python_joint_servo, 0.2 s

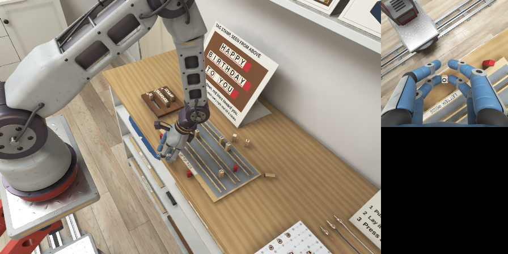R joints 4 54 119 23 33 -83, 561 29 45, -37 24 -90, 54 84 0, 12, tips 18 -14 147, 18 15 147, -18 14 147, -18 -14 147. Torso joints 540. Base. Camera 294 -554 834, 38 59 -72, 85 -53 1
arm.servo_j([0.068, 0.941, 2.073, 0.401, 0.574, -1.449])
arm.gripper.move(0.012)
arm.move_thumb(0.018, -0.014, 0.147)
arm.move_index(0.018, 0.015, 0.147)
arm.move_middle(-0.018, 0.014, 0.147)
arm.move_ring(-0.018, -0.014, 0.147)
torso.move(0.540)
base.move(0.000, 0.000, 0.000)

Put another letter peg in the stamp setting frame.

arm.servo_j([0.069, 0.930, 2.077, 0.397, 0.579, -1.445])
arm.gripper.move(0.003)
arm.move_thumb(0.018, -0.009, 0.147)
arm.move_index(0.018, 0.010, 0.147)
arm.move_middle(-0.018, 0.011, 0.147)
arm.move_ring(-0.018, -0.010, 0.147)
